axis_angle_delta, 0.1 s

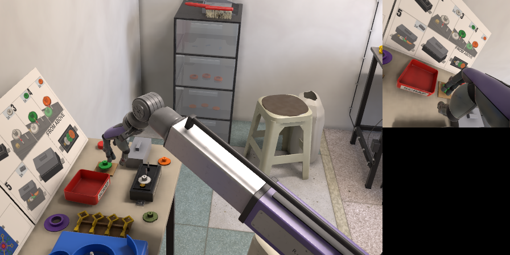R 790 -277 90, 0 1 -100, 96 -28 -1, 23, tips 15 29 122, 24 67 123, 7 67 123, -8 32 78, -18 32 71. Base. Camera 316 646 827, 22 -82 -52, -96 -28 3

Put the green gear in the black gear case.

position: 4.2 -3.2 -0.6; rotation: -0.48 -0.85 -0.21 0.6; gripper: 2.3; thumb: 0.0 0.0 0.0; index: 0.0 0.0 0.0; middle: 0.0 0.0 0.0; ring: 0.0 0.0 0.0; little: 0.0 0.0 0.0
base: 0.0 0.0 0.0
